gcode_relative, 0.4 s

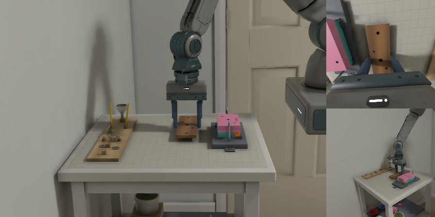R 489 161 845, 1 0 -100, 100 0 1, 56. Base. Camera 439 1438 1242, 9 -96 -26, -100 -8 -4

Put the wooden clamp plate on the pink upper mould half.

G91 G1 X-26.0 Y11.7 Z39.6 A0.0 B0.0 C0.0 S49.5
